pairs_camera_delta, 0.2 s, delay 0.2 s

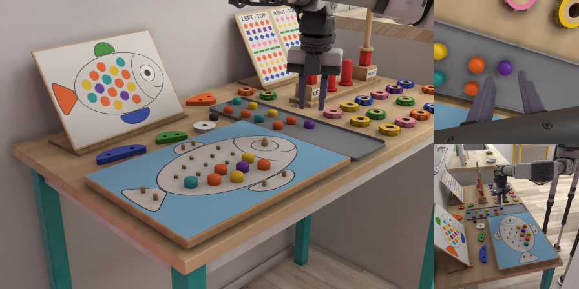R 208 -90 1139, 1 92 40, 96 11 -27, 31. Base. Camera 1200, -1 -92 -40

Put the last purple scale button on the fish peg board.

position x=-1 y=+9 z=+5 rotation rx=+0.1 ry=+0.0 rz=+0.0 | base forward=+0 left=+0 turn_left=+0.0
